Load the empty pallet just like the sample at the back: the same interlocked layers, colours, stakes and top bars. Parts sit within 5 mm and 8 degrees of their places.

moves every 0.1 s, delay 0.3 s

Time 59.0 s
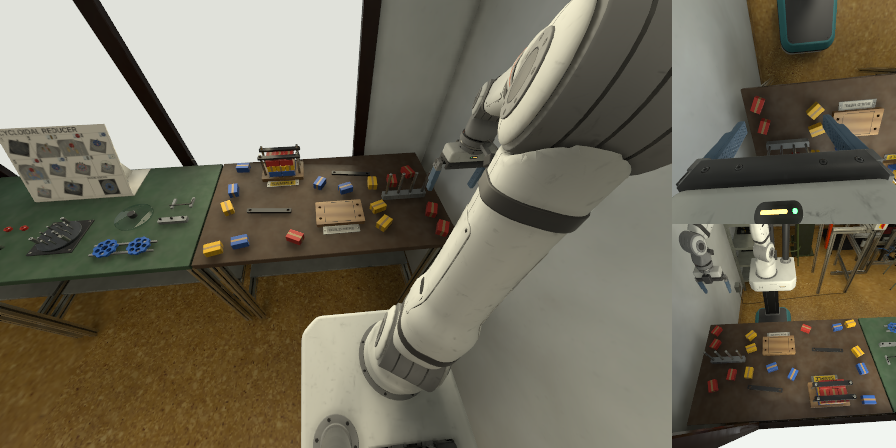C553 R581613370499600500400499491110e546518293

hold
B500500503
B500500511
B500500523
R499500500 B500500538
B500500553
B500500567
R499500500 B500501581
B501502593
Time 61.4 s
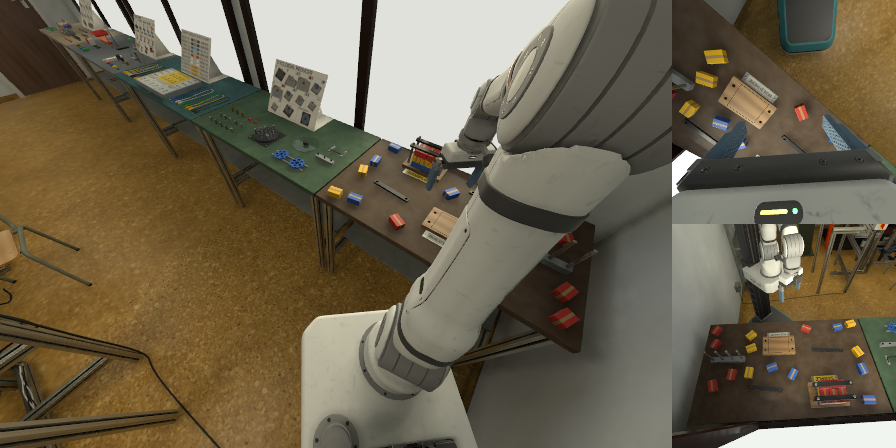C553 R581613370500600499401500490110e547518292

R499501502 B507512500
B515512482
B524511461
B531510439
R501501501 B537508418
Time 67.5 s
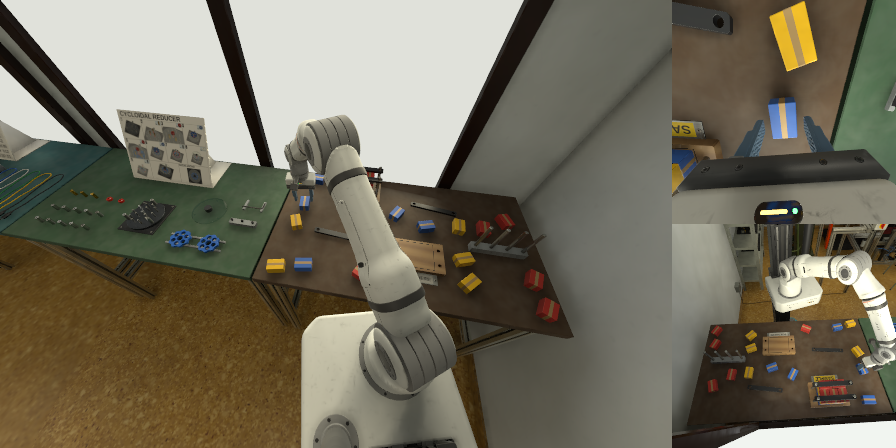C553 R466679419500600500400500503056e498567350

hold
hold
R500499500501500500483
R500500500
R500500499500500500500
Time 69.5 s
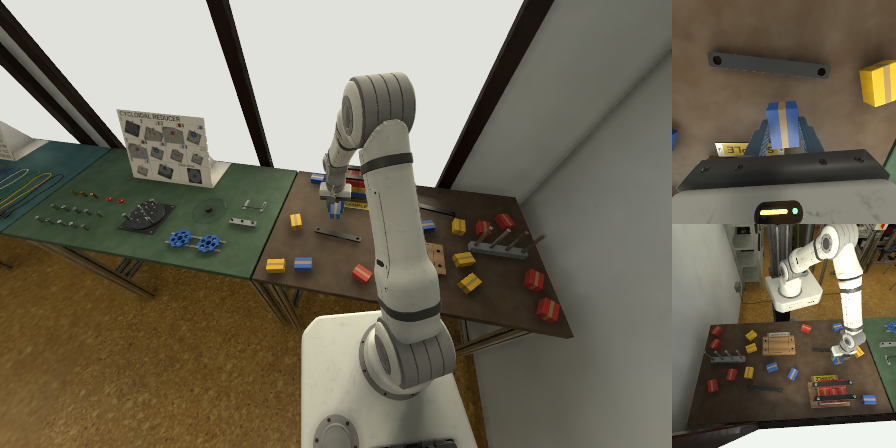C553 R503673397500600500400500508039e516545339

R558496465
R558497465499502500500
R558498466499503499500
R558500466500503499500
R556501468500502499500
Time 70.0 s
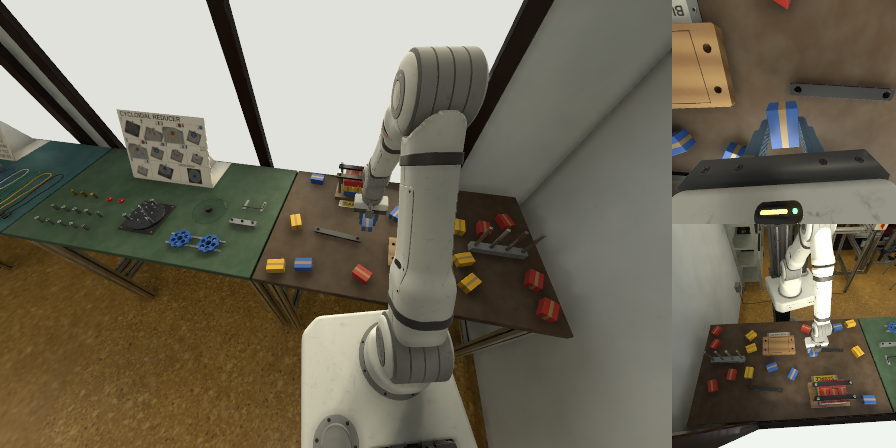C553 R533670380499600500401499513039e532535330

R550503471500502499500
R536505479
R522506488499501499500
R511505495
R505503499
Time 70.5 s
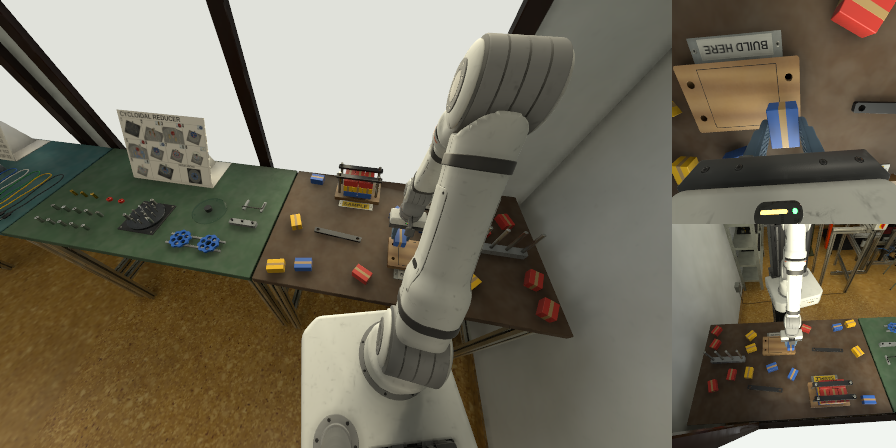C553 R560671364500600501401499517039e548530322

hold
hold
R500500500
hold
R500501500
R500506501
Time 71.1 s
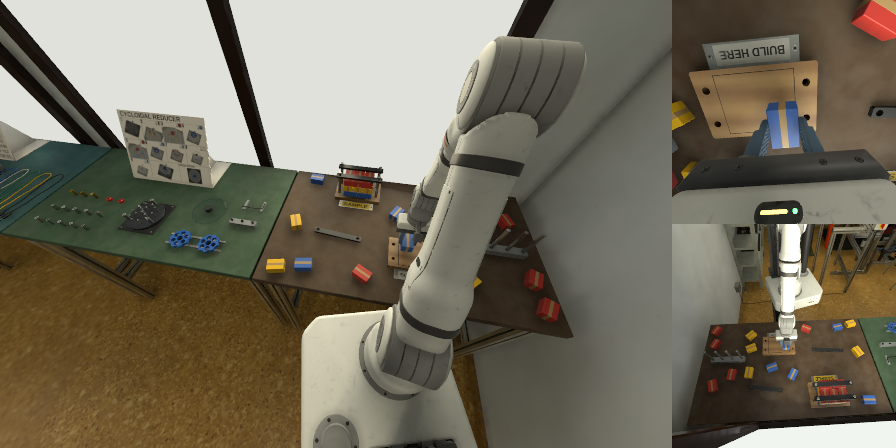C553 R564673362500600500402500518039e551531322

R501511501
R501513501500500501500
R500511500
R500508499
R500505499500500500514
R500502500500500500508
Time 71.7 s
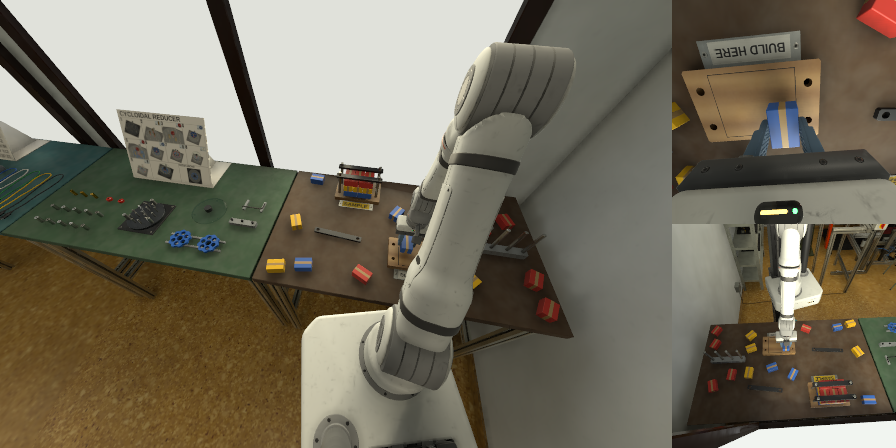C553 R565677362500600500402500518039e553533325

hold
hold
hold
hold
R500489500
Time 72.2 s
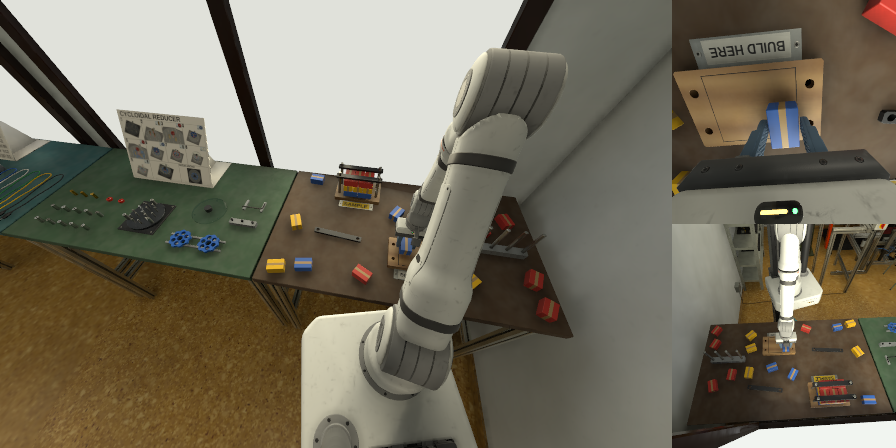C553 R565679362499600500402500518047e554535328

R498477503500500500529
R487469515501500500500
R474468530
R463473543502501500500
R457479548502501500500
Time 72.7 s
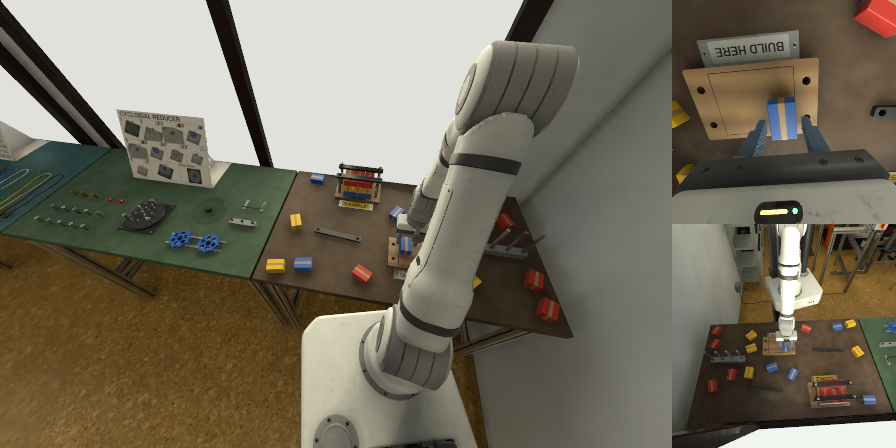C553 R564673363499600500402499518054e552532324

R455483549502501500500
R455484550502501500500
R455486551503501500500
R455487551503501500500
R455488550503501500500
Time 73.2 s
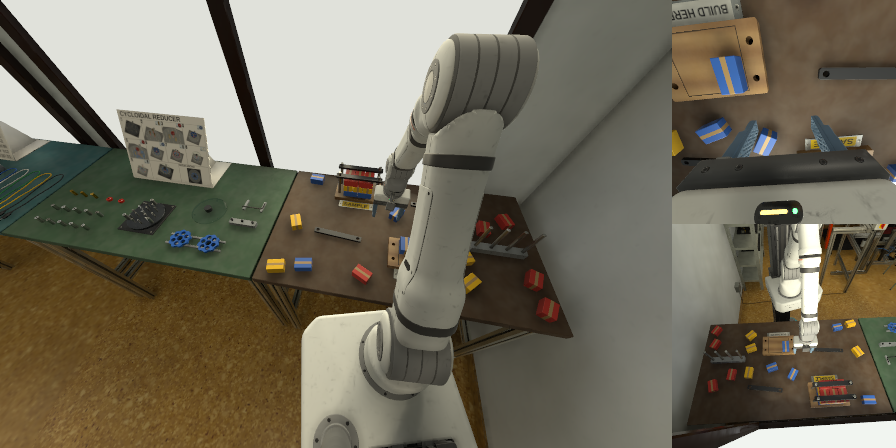C553 R544661385500600503402500519076e540530324

R455488550503501500500
R455488551503500499500
R455489551503500499500
R454490551503501500500
R454490551503501500500
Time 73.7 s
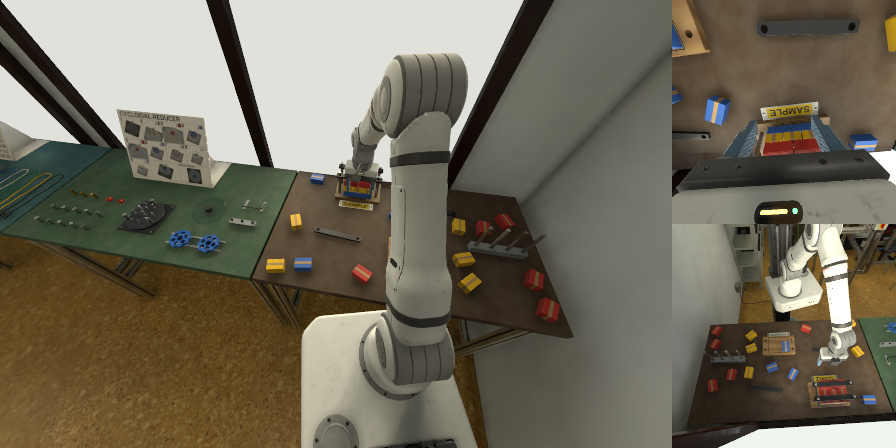C553 R520654411502600507402500521076e529537333

R455491551503501500500
R455492551503501500500
R457494549503501500500
R458496547
R465510540502500500500
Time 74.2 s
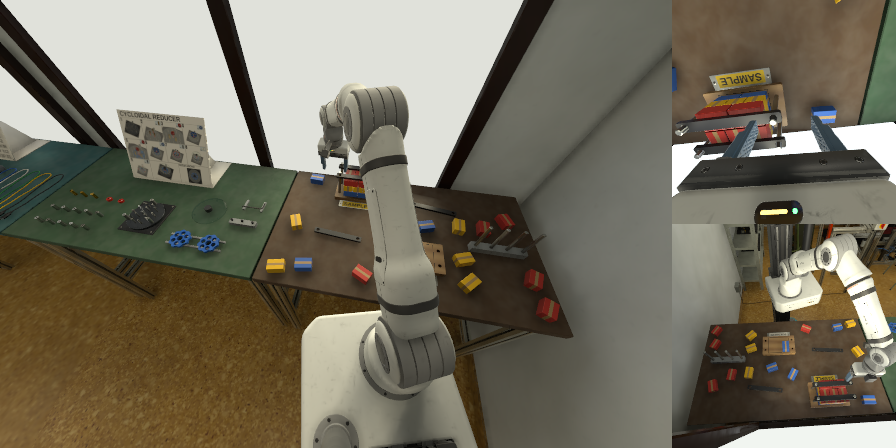C553 R497649437503599511403501522076e517552346

R472527532502501500500
R484545519
R493556508502500500500
R500551502
R501537500
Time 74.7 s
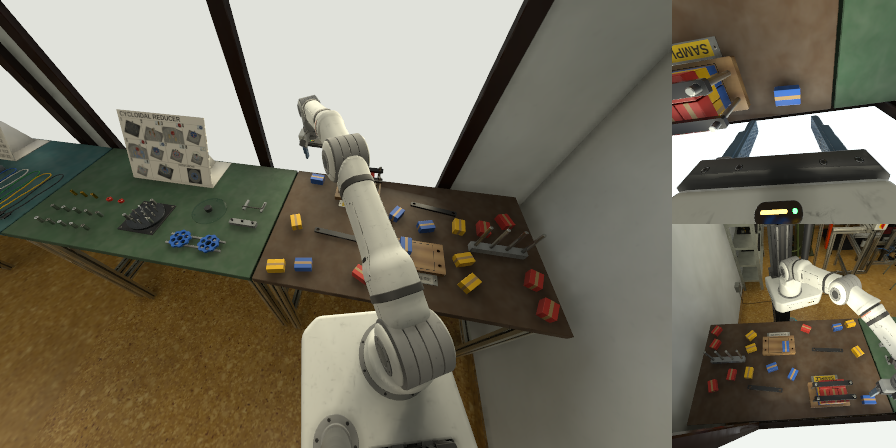C553 R478654457504599514403501524076e506582360

R501520500
R501510500
hold
R500501500
hold
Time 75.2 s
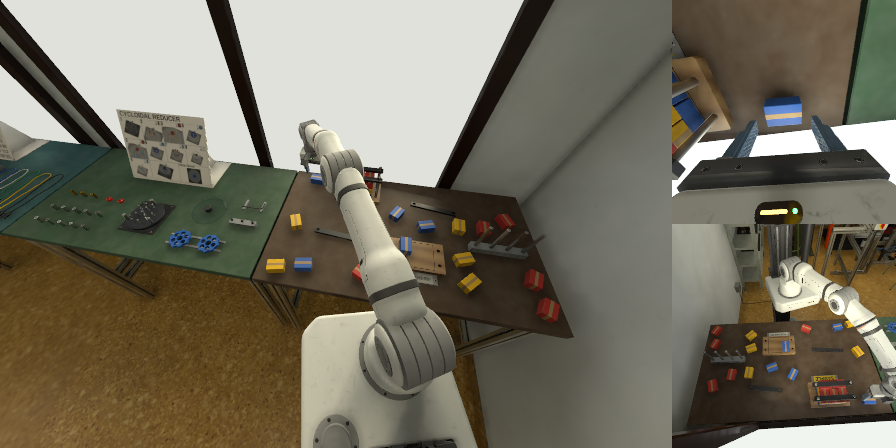C553 R478674458504599515403500523076e504594363

hold
R500505500
R500510500
R500517500
R500518500500500500492
R500515499
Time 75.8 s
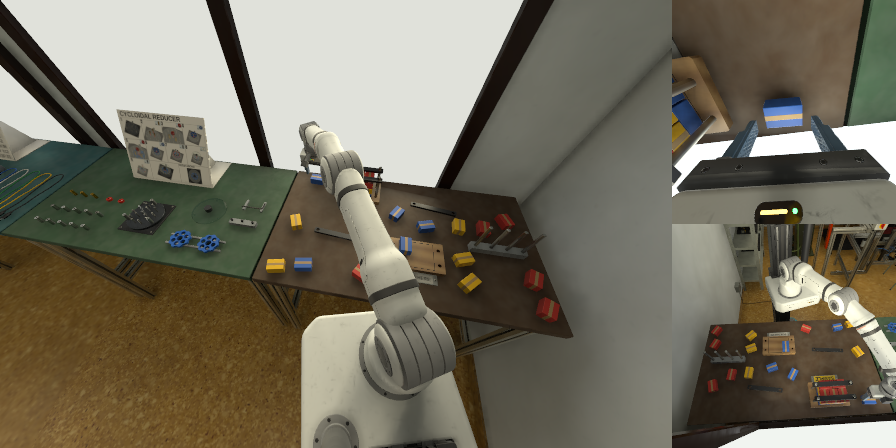C553 R478676458504599515403500523076e504595364

R500510499
hold
R500501500
hold
R501500500500500500483
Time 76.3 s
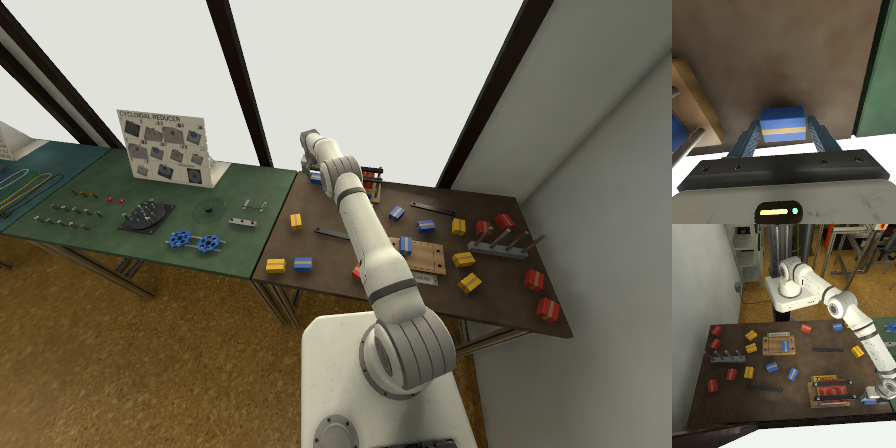C553 R478683458504599515403500523068e504599364

hold
hold
hold
hold
hold
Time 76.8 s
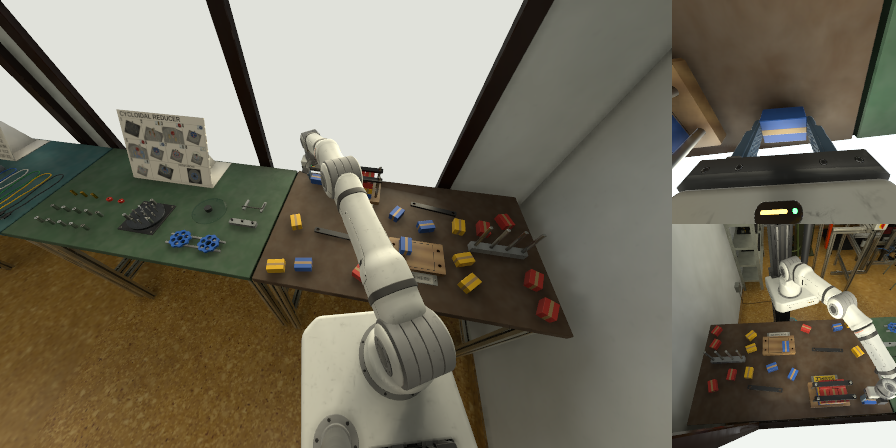C553 R478683458504599515403500523059e504600365

R500487500
R500472500
R500451500
R501439498
R505432495500498500500
R511437489499495500500
R523453477498489500500
R534472465498484499500
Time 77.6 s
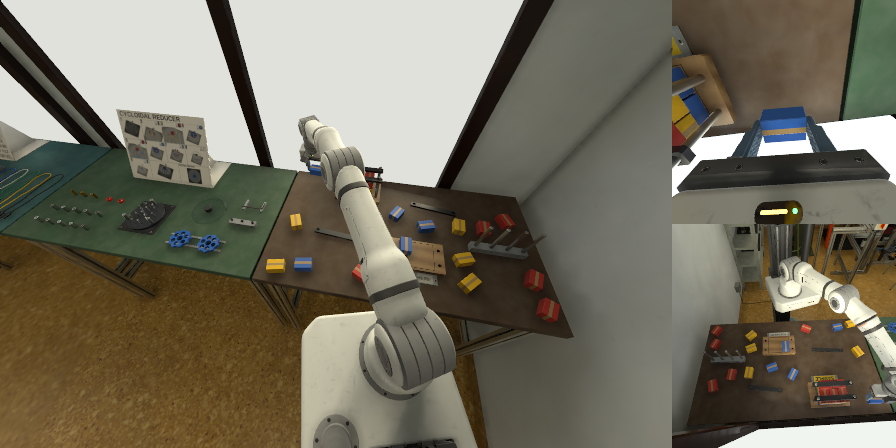C553 R478666458504599515403500523059e504590362

R542483457498480499500
R547487452497478499500
R549491449497477499500
R550495448498476500500
R550496448498476500500
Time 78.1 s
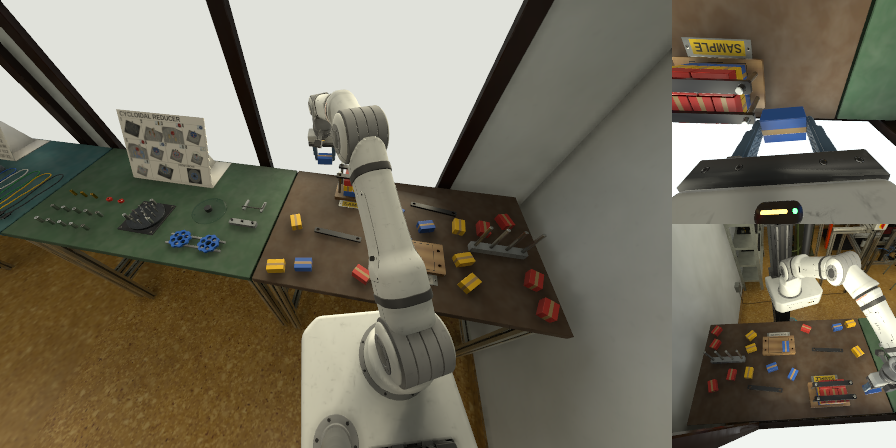C553 R491645445501599514400501502059e513560351

R551498449498476500500
R550499450498476499500
R550501449498476500500
R550502449499476500500
R551503449499476500500
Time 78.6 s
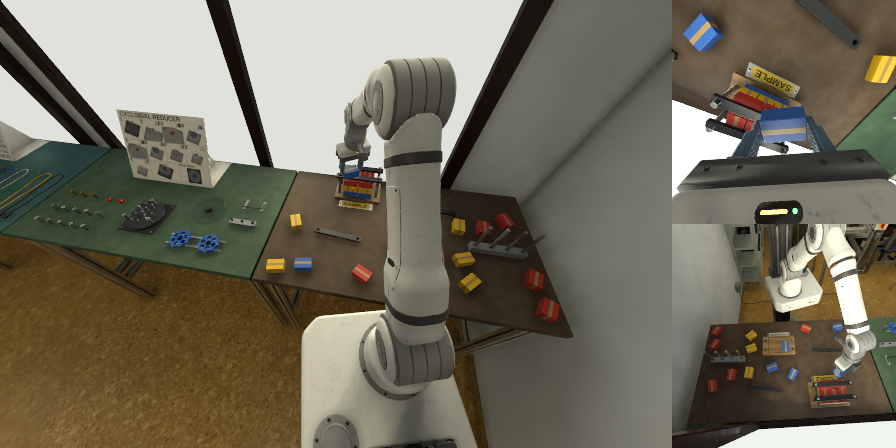C553 R517642419496599511408500460059e528537333

R551504449499476500500
R550505449499476501500
R550507450500476501500
R550509450500476501500
R550513450500476501500
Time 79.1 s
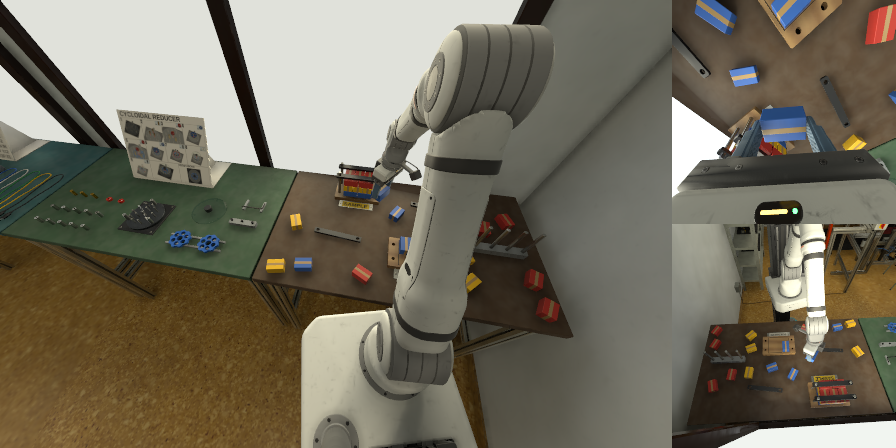C553 R542644393491599507433499426059e540527317

R549517451500476501500
R541528460501481501500
R528542472500487500500
R515544486500493500500
R506535495
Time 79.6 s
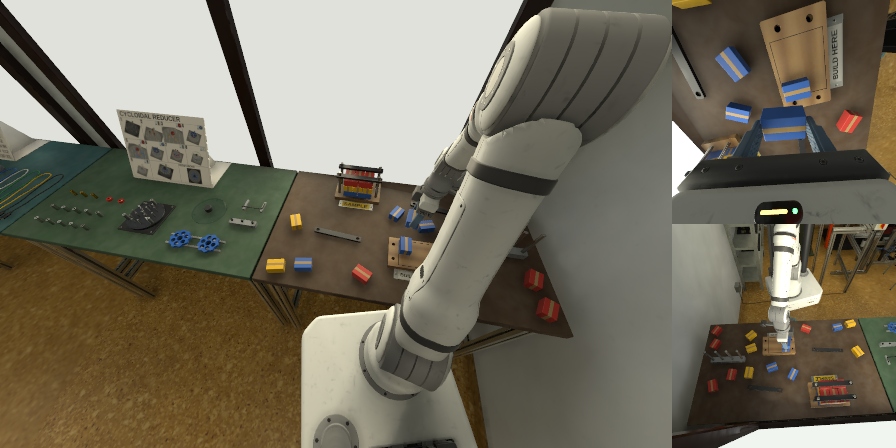C553 R568649368485599504470499405059e551524307

R502521499
R500511500500500499500
R500505501
hold
hold
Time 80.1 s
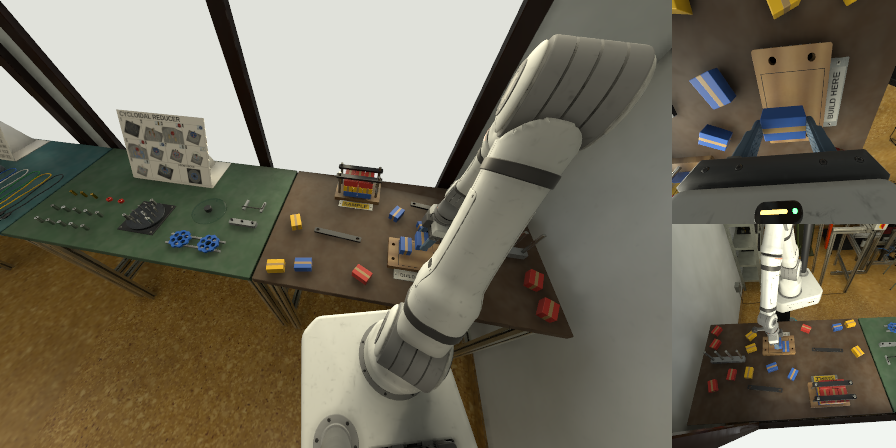C553 R576667360484599502482500402059e561530316

hold
R500504501500500501500
R499509501501500502500
R499516501501500502500
R499520500
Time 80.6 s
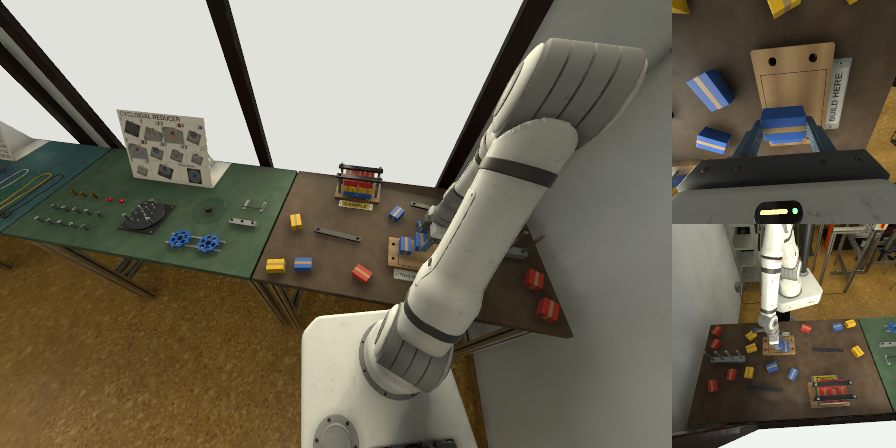C553 R576668360484599502482500402059e561531317

R499519500
R499514500
R499509500
R499505500500500500515
R499504500500500500507
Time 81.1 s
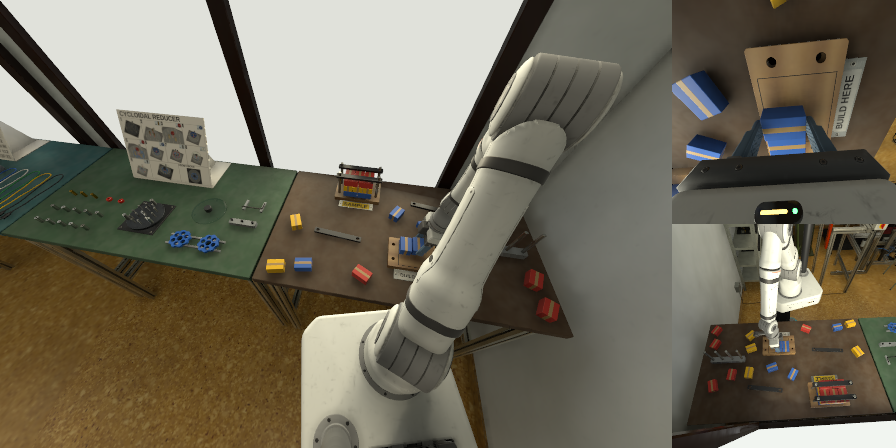C553 R575677360482598503482500402059e565535323

hold
hold
hold
hold
hold
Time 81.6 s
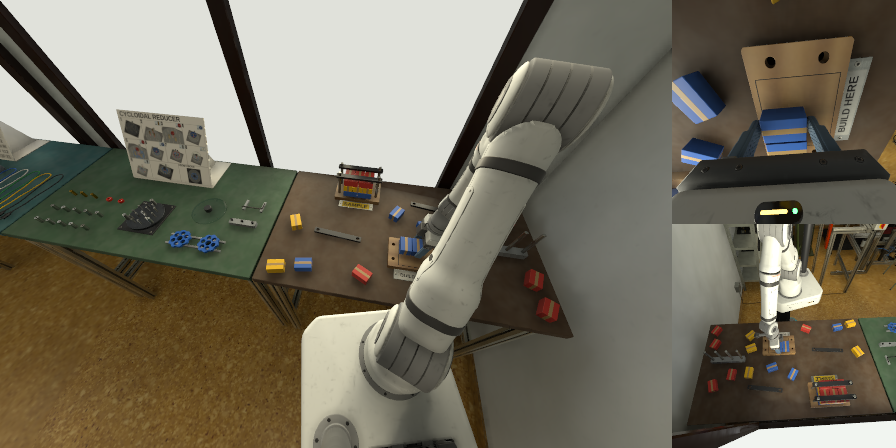C553 R575679360482598503482500402066e566537325

R501488500
R500476504500501500509
R495470521499507498500
R489474542497514496500
R486485560496520494500
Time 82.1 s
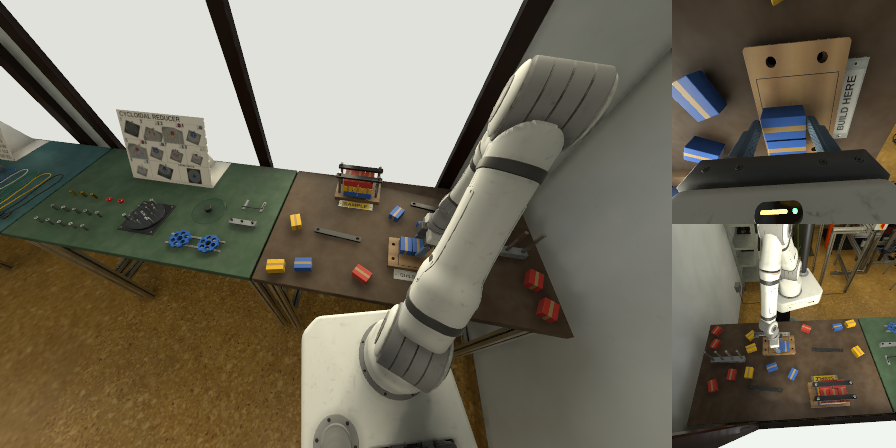C553 R575676360482598503482500402066e565536324

R485497566496523493500
R484507567497523493500
R484513563498522493500
R488515548499517495500
R492515532500512497500
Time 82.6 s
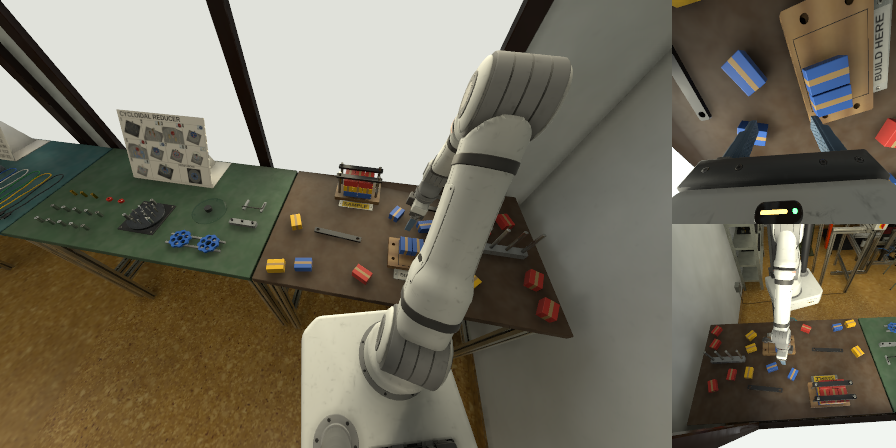C553 R569668385492600501454497411075e556536328

R497511515500506498500
R499506506
R500502501
hold
hold
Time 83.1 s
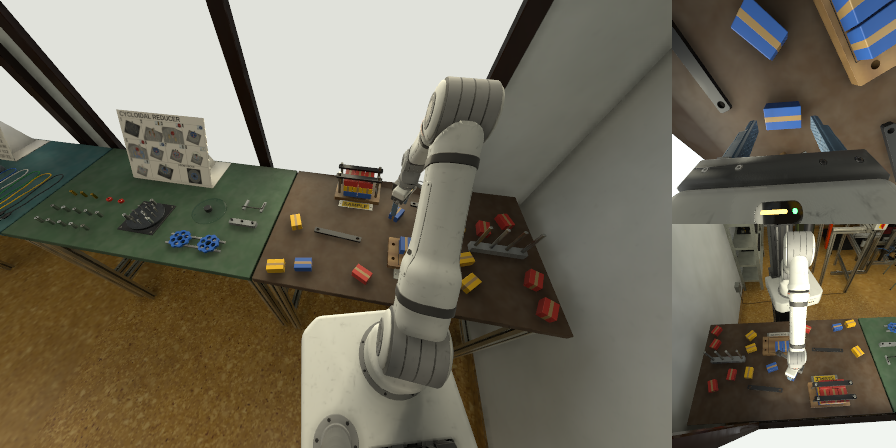C553 R564675404500600499436499423075e551547342

hold
R500505500500501500500
R500511501
R500518501500501500500
R500519500500500500493
R500515499
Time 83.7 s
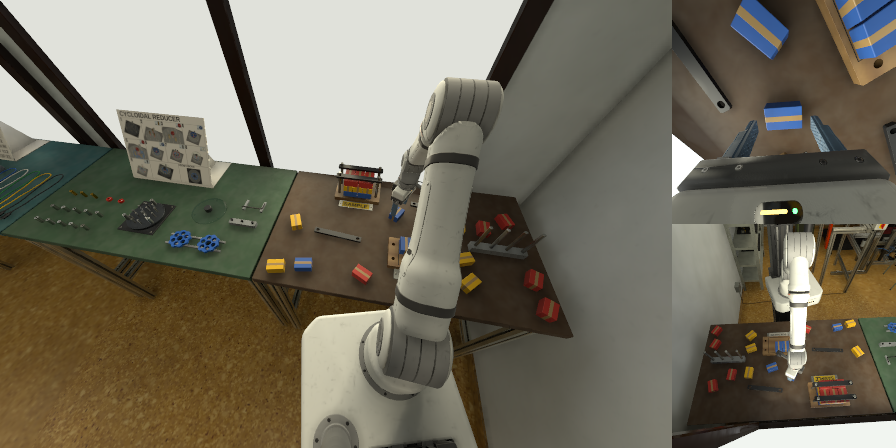C553 R564675404500600500435500424075e551548343

R500509499
R500504500
R500502500
hold
R500500500500500500482
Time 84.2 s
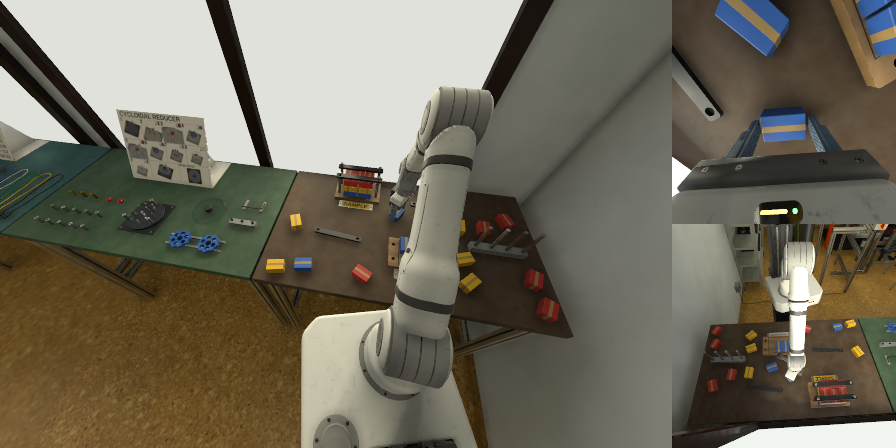C553 R564683404500600499435500424068e552553347

hold
hold
hold
hold
hold
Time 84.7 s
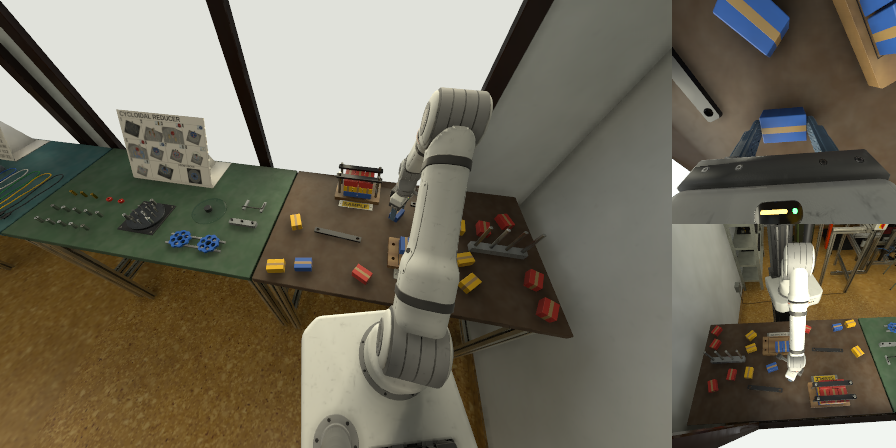C553 R564684404500600500435500424060e552553347

R501490499
R502479496500498500500
R508467482500494500500
R515463466500489500500
R522468453500485500500
R525477445499482500500
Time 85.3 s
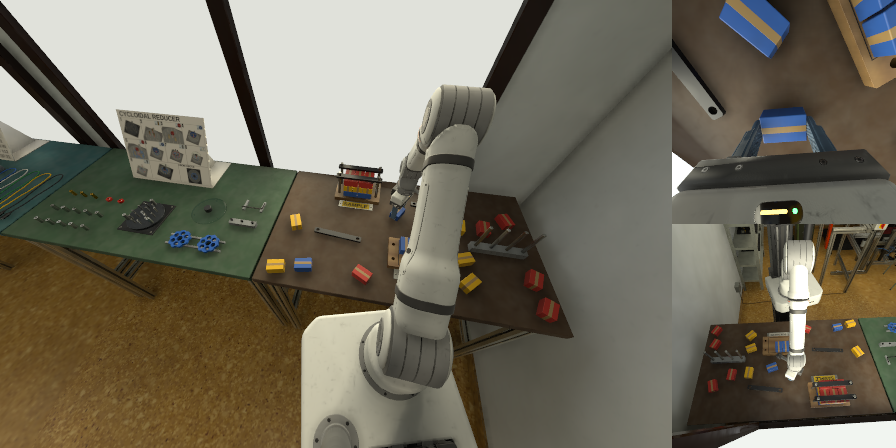C553 R565680403500600500436500423059e551550345

R527486442499481500500
R527492441499481500500
R525498444499482500500
R522504450499483499500
R516507465500488499500
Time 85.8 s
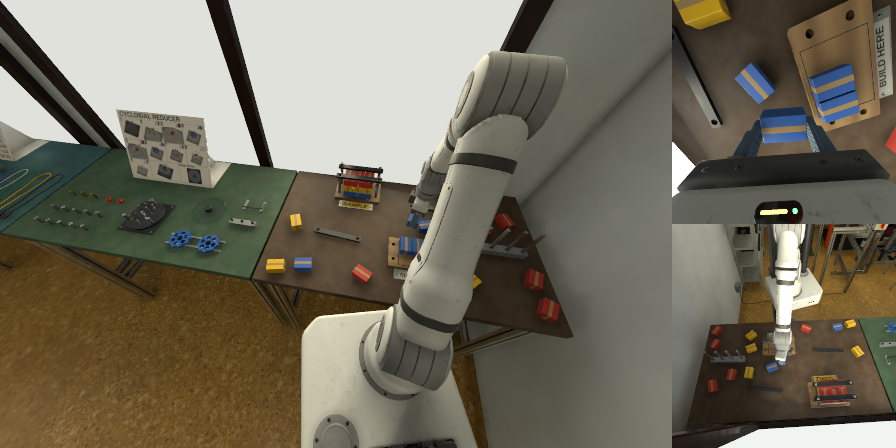C553 R575666380500600500458500409059e556535326

R509508480500493500500
R504506492
R501505497
hold
hold
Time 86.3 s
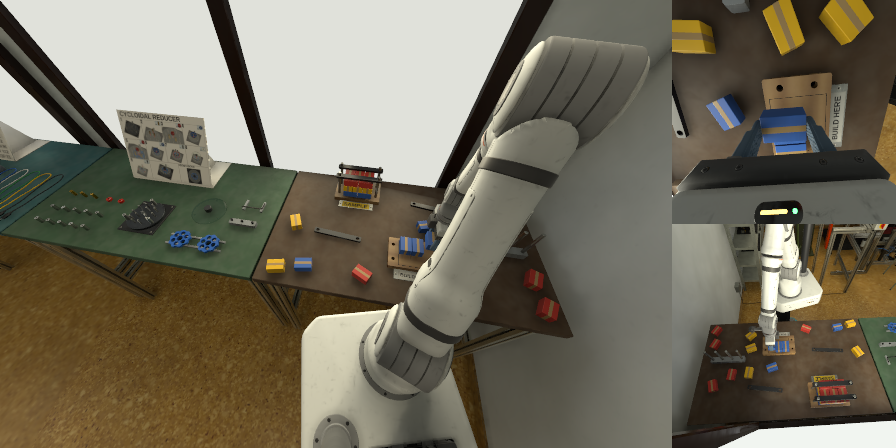C553 R585668359500600500482500402059e561530317

hold
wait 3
R501503500
R501507499
R500514499
R499518499
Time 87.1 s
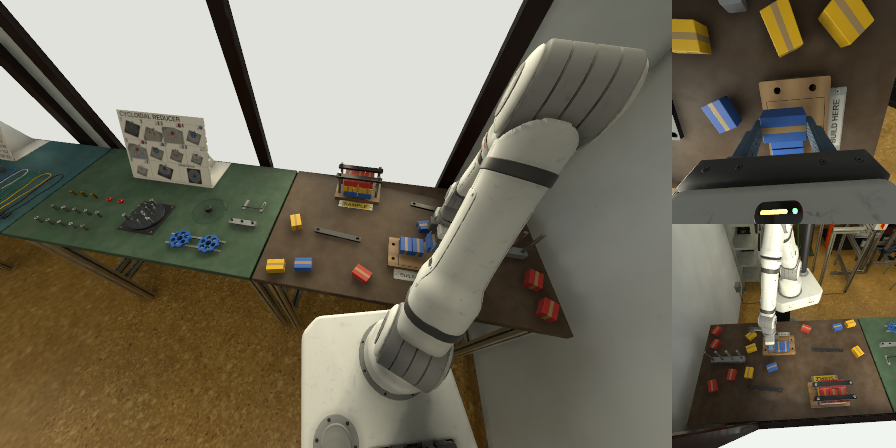C553 R585669358500600500482500402059e562531317

R498518500
R499514500
R499509500
R500506500500500500514
R500502500500500500508
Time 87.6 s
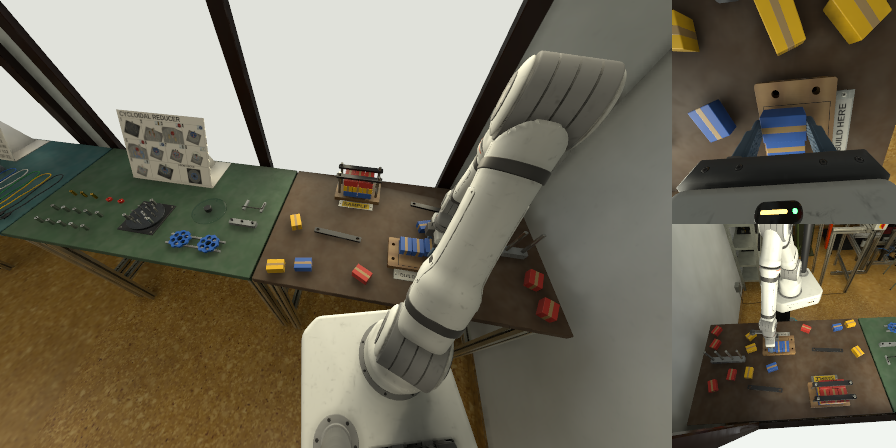C553 R585677358500600500482500402059e564534322

R500500500
hold
hold
hold
hold
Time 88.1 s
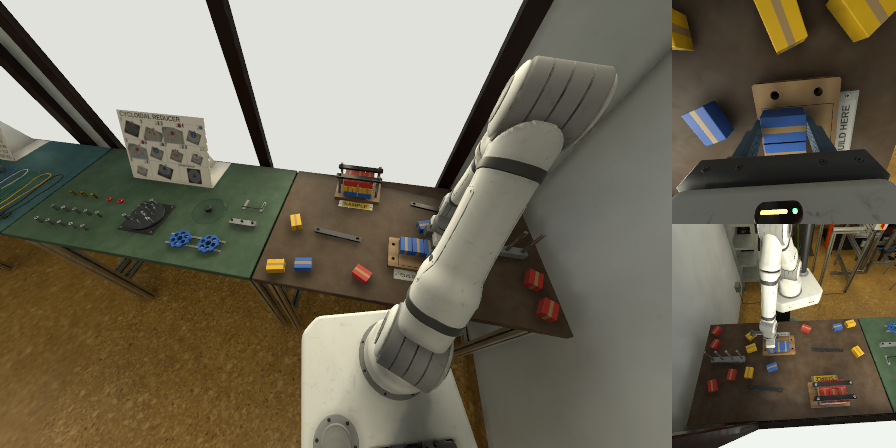C553 R585679358500600500482500402059e566536324

hold
R500489500
R501478502500502500509
R502470508500511500500
R504469517500521500500
R505477525500529500500
